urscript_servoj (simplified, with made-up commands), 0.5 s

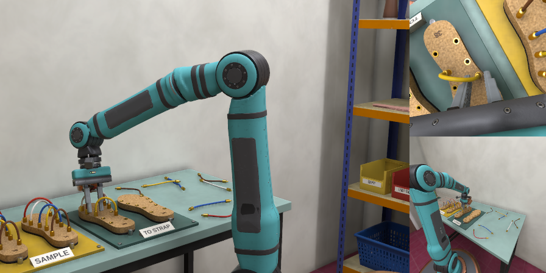R joints -27 0 118 13 77 37, 481 272 58, -32 7 -94, 25 97 -1, 24. Camera -980 1003 627, 77 -61 -21, -62 -79 1
servoj([-0.4784, -0.0018, 2.0532, 0.2209, 1.3523, 0.6540])
rq_move(199)

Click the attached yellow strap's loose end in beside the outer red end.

servoj([-0.3903, -0.0772, 2.0894, 0.0518, 1.4595, 0.1617])
